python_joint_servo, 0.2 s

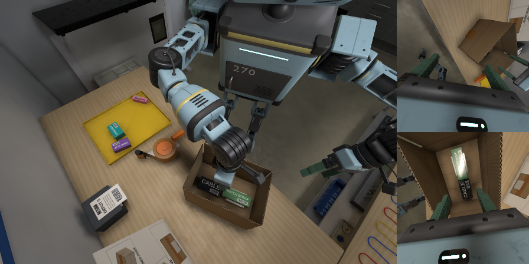R joints 117 7 -97 68 -78 82 154, 551 14 212, 1 10 -99, 100 -6 1, 63. L joints 86 69 -55 119 -84 78 76, 448 269 245, 22 -42 -88, 42 -78 47, 108. Torso joints 465. Base. Camera 746 -13 782, -49 -18 -85, -36 93 0
right.servo_j([2.039, 0.118, -1.687, 1.193, -1.367, 1.436, 2.688])
right.gripper.move(0.063)
left.servo_j([1.504, 1.204, -0.959, 2.079, -1.461, 1.369, 1.330])
left.gripper.move(0.108)
torso.move(0.465)
base.move(0.000, 0.000, 0.000)

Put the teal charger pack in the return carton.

right.servo_j([2.077, 0.268, -1.723, 1.350, -1.386, 1.489, 2.716])
left.servo_j([1.505, 1.203, -0.959, 2.079, -1.461, 1.370, 1.330])
